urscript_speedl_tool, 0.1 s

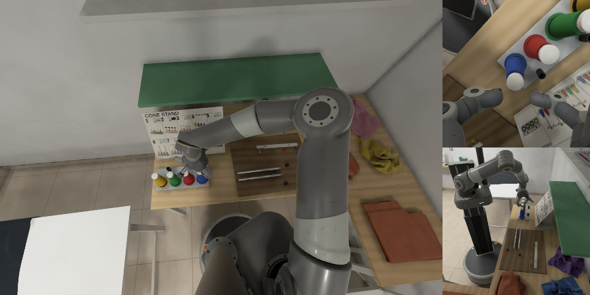R -109 795 271, 0 100 0, -78 0 63, 36, tips 0 -31 158, 30 121 160, 0 29 160, -30 122 160. Base. Head 59 64. Camera 976, 0 90 44, 100 0 0

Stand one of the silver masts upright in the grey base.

speedl(in_tool([-0.001, 0.001, -0.011, 0.00, 0.00, 0.00]), a=5)
rq_move(194)
set_thumb([0.000, 0.000, 0.000])
set_index([0.000, 0.000, 0.000])
set_middle([0.000, 0.000, 0.000])
set_ring([0.000, 0.000, 0.000])
set_base([0.000, 0.000, 0.00])
set_head([0.00, 0.00])
